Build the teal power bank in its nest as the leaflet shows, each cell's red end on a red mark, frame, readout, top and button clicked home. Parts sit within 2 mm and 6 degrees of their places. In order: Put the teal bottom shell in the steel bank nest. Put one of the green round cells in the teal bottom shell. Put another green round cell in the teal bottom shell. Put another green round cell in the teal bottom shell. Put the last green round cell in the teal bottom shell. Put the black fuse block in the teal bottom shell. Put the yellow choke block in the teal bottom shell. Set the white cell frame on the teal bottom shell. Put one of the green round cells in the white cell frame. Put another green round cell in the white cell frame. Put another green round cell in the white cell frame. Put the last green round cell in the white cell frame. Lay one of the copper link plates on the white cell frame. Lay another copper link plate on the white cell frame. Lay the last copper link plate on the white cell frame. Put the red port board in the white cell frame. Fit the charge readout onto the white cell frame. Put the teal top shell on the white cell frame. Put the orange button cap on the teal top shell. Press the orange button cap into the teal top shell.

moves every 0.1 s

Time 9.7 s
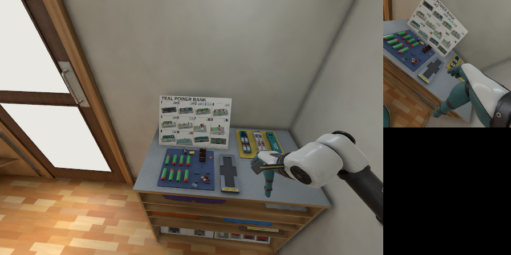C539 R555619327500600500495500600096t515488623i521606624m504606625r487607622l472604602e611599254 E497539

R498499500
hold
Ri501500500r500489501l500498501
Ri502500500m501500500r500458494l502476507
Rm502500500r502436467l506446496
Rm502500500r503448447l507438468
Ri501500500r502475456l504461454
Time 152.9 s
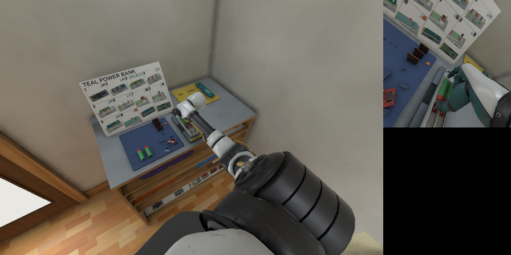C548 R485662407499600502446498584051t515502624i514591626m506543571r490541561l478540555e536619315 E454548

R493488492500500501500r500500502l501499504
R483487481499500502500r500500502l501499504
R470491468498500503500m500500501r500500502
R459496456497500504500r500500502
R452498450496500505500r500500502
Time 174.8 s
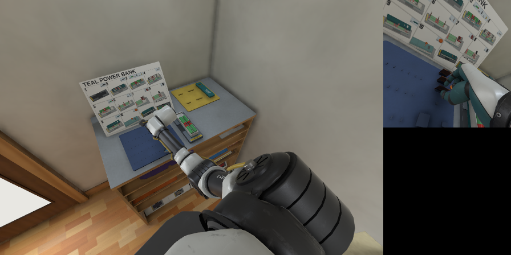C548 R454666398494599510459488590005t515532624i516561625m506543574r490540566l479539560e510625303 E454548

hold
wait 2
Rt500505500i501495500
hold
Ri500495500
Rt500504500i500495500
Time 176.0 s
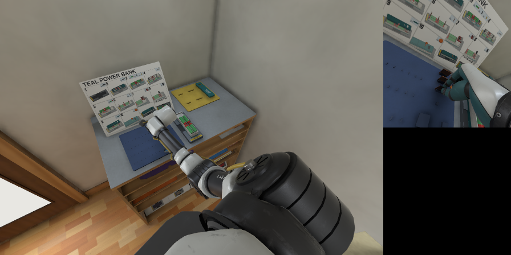C548 R454666398494599510459488590000t515540625i517552626m506543574r490540566l479539560e510625303 E454548

Rt503527486i505472485
Ri505474486m500500497r500500497l501500497
R500495498t504527487i506473486m500500497r500500497l501501497
R500492498m500500497r500500497
R500490498m500500497r500500497l500500498
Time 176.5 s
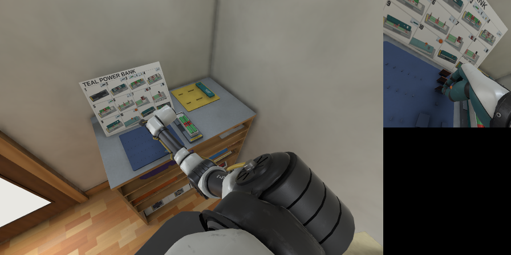C548 R454665398494599510459488590000t515541624i517551625m506544569r490540561l479540555e510625303 E454548

R500489499m500500497r500500497l500500498
R500487499
R500488499m500500497r500501497l500501498
hold
hold
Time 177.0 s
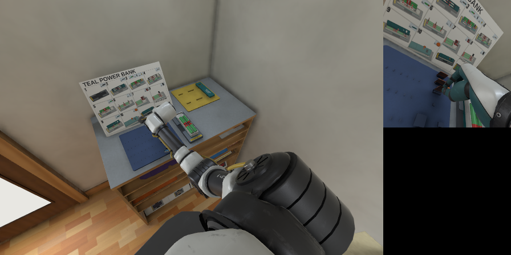C548 R454661398494599510459488590000t515541624i517551625m506544566r491540558l479540552e510625304 E454548

Rm500501498r499501499l500501499
hold
R500496499
R503487500r500502499
R508477503
R521473510500501500500
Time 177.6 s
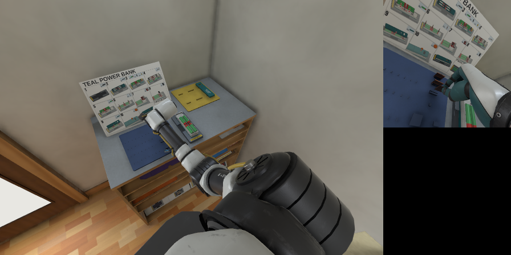C548 R456656399493599511459488590000t515541624i517551625m506545563r490543556l478541551e511624305 E454548

R533475518
R542484523500502500500
R546492524500502500500
R545497524500502500500
R539498521500502500500
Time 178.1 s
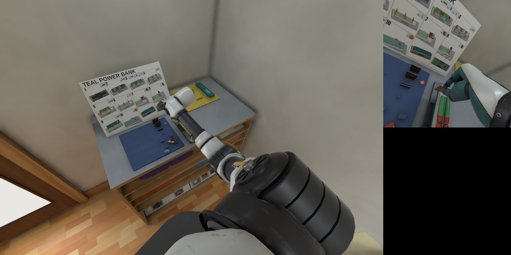C548 R476651411494599510462488592000t515541624i517551625m506545563r490543556l478541551e526620314 E454548

R529502515
R519506509501501500500
R509505503
R503502500
hold
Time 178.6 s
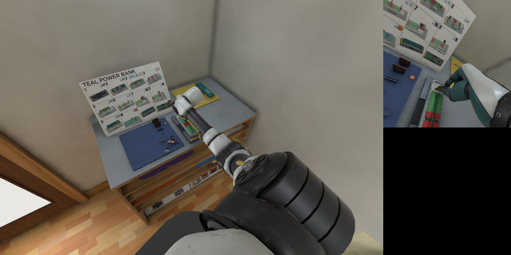C548 R483653415494599511463487592000t515541624i517551625m506545563r490543556l478541551e532618316 E454548

hold
R498499497502499494500
R496501496504498488500
R495502496503498489500
R497502498502499494500
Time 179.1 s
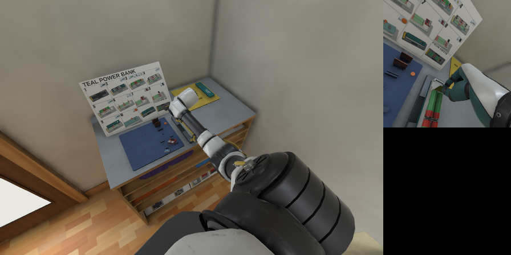C548 R483654414506599515459489591000t515541624i517551625m506545563r490543556l478541551e528619315 E454548

R500502499
R500502500
R500502500
R500502500
R499501499
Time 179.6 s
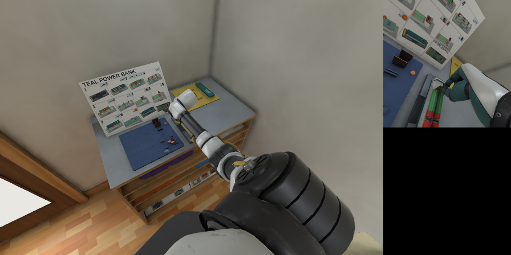C548 R482657415506599515459489591000t515541624i517551625m506545563r490543556l478541551e526619315 E454548

R499500498499500502500t505527487
R501500499496500506500
R504501501494500509500
R504500501495500508500
hold
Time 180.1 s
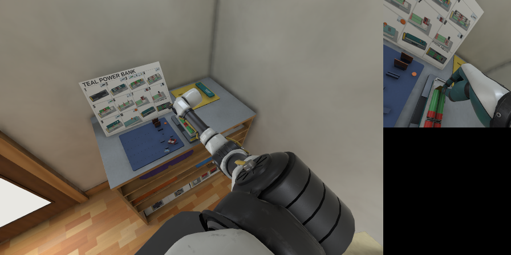C548 R483658415496600509460491591000t515541624i517551625m506545563r490543556l478541551e529618316 E454548

hold
hold
R500501498
R500505499
R501507499501501500500
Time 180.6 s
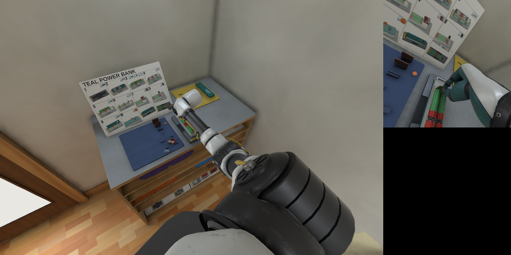C548 R483659415496600509460491591000t515541624i517551625m506545563r490543556l478541551e530618316 E454548

R500506500
R500503499
hold
hold
Rt504521491i504480491
Rt501507498i501493498
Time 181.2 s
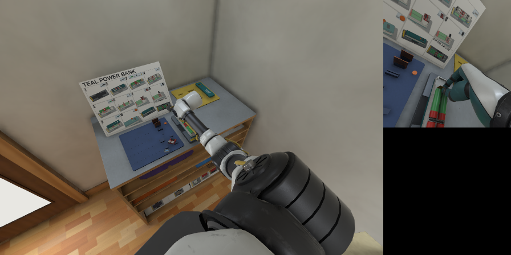C548 R483661415496599509461490592000t515541624i517551625m506545563r490543556l478541551e529618316 E454548

Rt500499500i500501500
Rt500497500i500503500
Rt500495500i499504500
Rt500491500i499510499m500500502r500498504l500499502
Rt500490500m500499507r500499503l500498505
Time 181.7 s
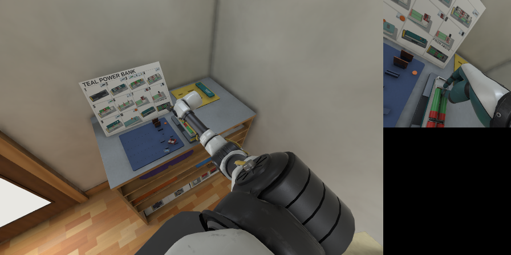C548 R483661415496599509461490592000t515536624i516556625m506545564r490543557l478541552e529618316 E454548

Rt500491500i499506500m500499505r500498507l500499504
R499497498t501493500m500497505r500500504
R494491496m500499504r500500504l500500502
R486486494t502497501i500499500r500500502
R471487490500499501500t501500501m500500502r500500502
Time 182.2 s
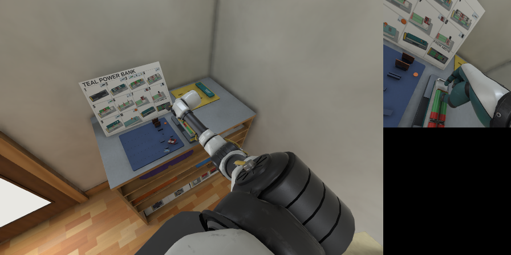C548 R481659414496599509461490592011t515526624i515562626m507542572r490541563l478540557e528618316 E454548

R459493487501498501500t500505501m500501502r500500502l501500502
R451497484t500506500r500500502
R450498484501498501500r500499501
R452498484m500501501r500499501l500500501
R458499486500498501500l500499501
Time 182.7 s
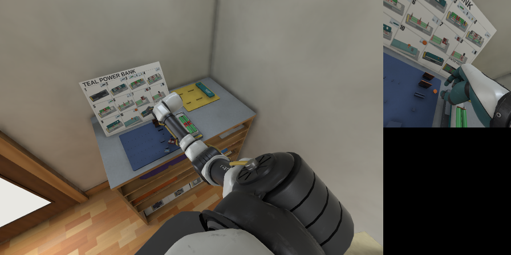C548 R459657408494599510459488590006t515532624i515562625m507543574r490540566l479540559e511620311 E454548

R469504489
R481509493
R492507496
R498502498
hold
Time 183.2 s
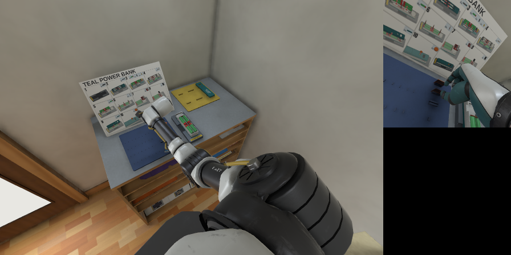C548 R450660405494599510458488590006t516532624i515562625m507544574r490540566l479539559e504619310 E454548

hold
R499503498
R499508497501500500500
R500510497
R501509498
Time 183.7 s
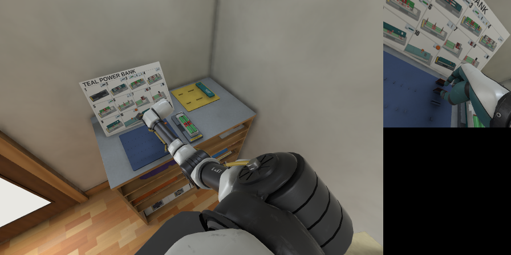C548 R449663404494599510458488590006t516532624i515561625m507544574r490540566l479539559e504620309 E454548

R501507499
R500505499
R500502498
hold
hold
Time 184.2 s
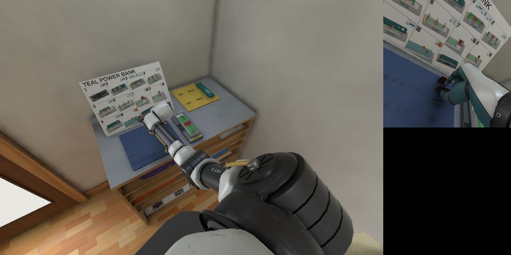C548 R449666404494599511458488590006t516532624i515561625m507544574r490540566l479539559e504620308 E454548

R500498499
Rt500505500i501495500
hold
Ri501495500
Rt499505500i500495500
Rt499504500i500495500
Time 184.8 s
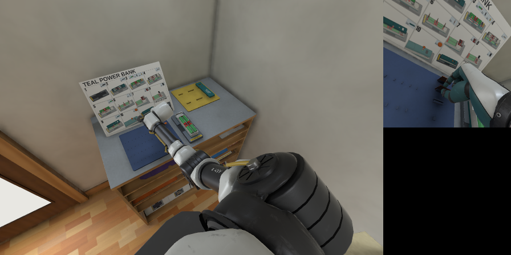C548 R449666404494599510458488590000t515537624i516556626m507544574r490540566l479539559e503620308 E454548

Rt499505500i500495500
Rt500501499i500497499
Rt501511496i502488495m500500499r500500498l500500499
Rt503521491i504478490m500500497r500500497l501500497
Rt504528487i506473486
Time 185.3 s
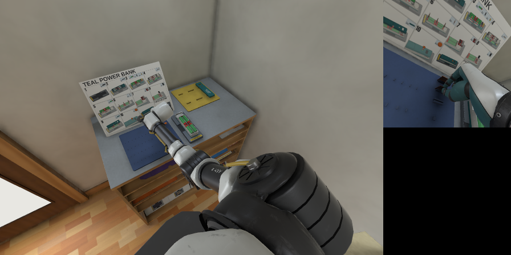C548 R449666404494599510458488590000t515541624i517552625m507544573r490540565l479539558e504620308 E454548

Ri505474486m500500497r500500497l501501497
R500496498m500500497r500500497l501501497
R500494498m500500497
R500491499m500500497r500500497l500500498
R500489499
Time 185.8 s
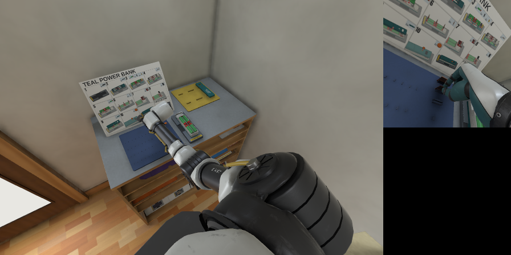C548 R449665404494599511458488590000t515541624i517551625m507544568r490540561l479540554e504620308 E454548

R500487499m500500497r500501497l500500498
R500487498
hold
Rm500500497r499501498l500501499
R500498499
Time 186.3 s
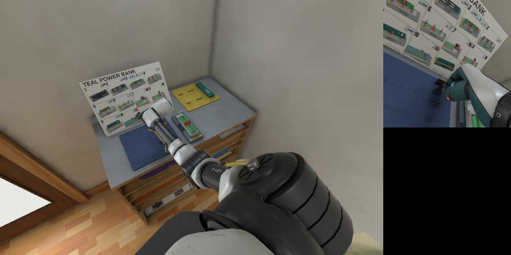C548 R449661404494599511458488590000t515541624i517551625m507544565r490541557l479540552e504620309 E454548

hold
hold
R504487498m500501499r500502499l500501499
R509476498
R522472496500501500500
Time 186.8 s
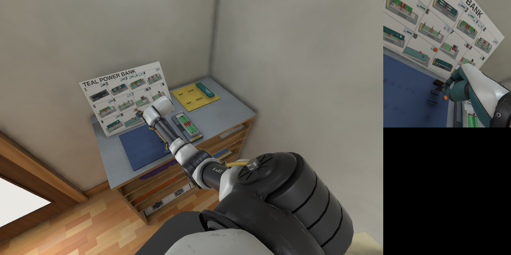C548 R450659404494599511458488590000t515541624i517551625m507545563r490542556l478541551e506620309 E454548

R536476494500502500500
R547484493
R552491493500501500500
R553496493500501500500
R552498493500502500500
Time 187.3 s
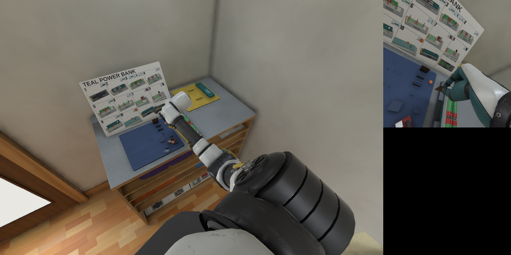C548 R473651402494599511460487591000t515541624i517551625m507545562r490543556l478542551e529623309 E454548

R549498493
R544499494500501500500t505527487
R532503495
R520507496
R509506498
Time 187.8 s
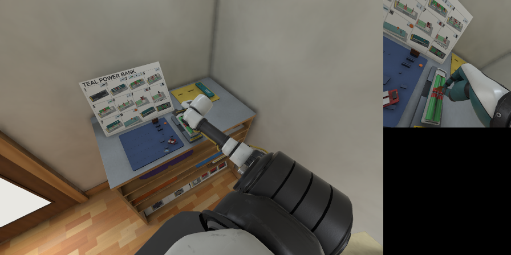C548 R491652400494599512462487591000t515541624i517551625m507545562r490543556l478542551e552619308 E454548

hold
hold
hold
R497500498502503494500
R496502497504505489500
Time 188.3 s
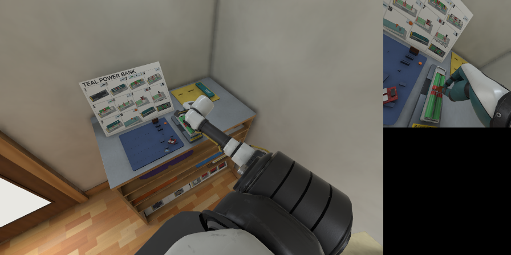C548 R492653400497599512462487592000t515541624i517551625m507545562r490543556l478542551e551619308 E454548

R494503496503504489500
R496502497502502493500
R498502499
R500502500
R500502501
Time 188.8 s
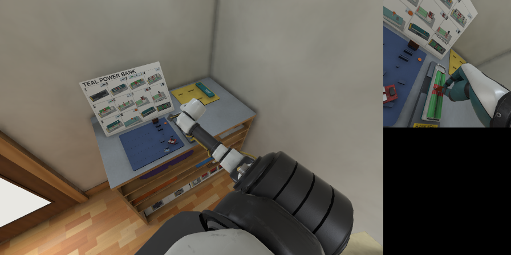C548 R492655399507599515465488593000t515541624i517551625m507545562r490543556l478542551e544623305 E454548

R500502500
R499502499500500501500t506527487i505475487
R498501498499500502500
R501501499496500506500
R504501501494500509500
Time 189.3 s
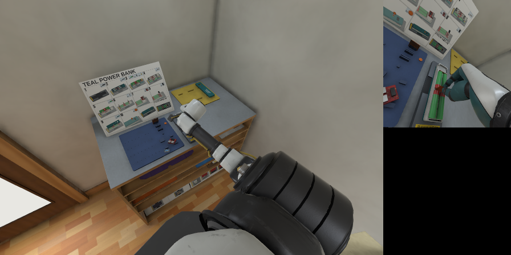C548 R491657399504599513465489593000t515542624i517551625m507545562r490543556l478542551e545623306 E454548

R504501502495500508500
hold
hold
hold
hold
